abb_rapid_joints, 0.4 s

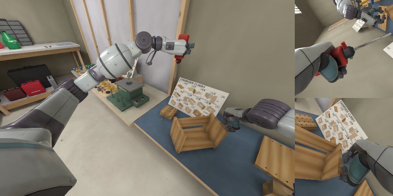R joints 104 49 -88 111 48 -65 47, 754 -148 979, 8 -14 -99, 94 35 3, 2, tips 24 42 133, 27 74 135, 9 54 91. L joints 88 56 -43 105 -67 33 72, 817 175 1349, 93 -35 -10, 34 93 -11, 0, tips 13 -56 140, 27 -38 131, 8 -44 97. Torso joints 474. Base. Head 33 36. Camera 193 47 1450, 68 44 -59, 54 -84 0
T_ROB_R: MoveAbsJ [104.3,49.3,-88.3,111.4,48.3,-65.2,47.1], vmax, fine, tool0;
T_ROB_R: g_MoveTo 2.5;
T_ROB_R: Set_thumb [24.2,41.6,133.1];
T_ROB_R: Set_index [27.0,74.5,134.9];
T_ROB_R: Set_middle [8.9,54.4,91.3];
T_ROB_L: MoveAbsJ [88.2,55.9,-42.7,105.1,-67.5,32.7,71.9], vmax, fine, tool0;
T_ROB_L: g_MoveTo 0.0;
T_ROB_L: Set_thumb [13.1,-56.3,140.5];
T_ROB_L: Set_index [27.4,-38.1,130.9];
T_ROB_L: Set_middle [8.0,-43.8,97.3];
Set_torso [473.8];
Set_base [0.0,0.0,0.0];
Set_head [32.7,36.3];

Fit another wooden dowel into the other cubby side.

T_ROB_R: MoveAbsJ [103.4,50.8,-85.9,108.6,57.9,-60.5,44.0], vmax, fine, tool0;
T_ROB_R: g_MoveTo 2.6;
T_ROB_R: Set_thumb [24.3,41.4,133.1];
T_ROB_R: Set_index [26.8,74.0,134.9];
T_ROB_R: Set_middle [8.9,54.2,92.7];
T_ROB_L: MoveAbsJ [88.5,56.0,-43.0,105.0,-67.6,32.9,72.5], vmax, fine, tool0;
T_ROB_L: Set_thumb [17.4,-74.9,132.8];
T_ROB_L: Set_index [26.8,-34.6,127.8];
T_ROB_L: Set_middle [8.5,-38.5,92.6];
Set_base [0.1,0.1,0.0];
Set_head [32.6,36.3];
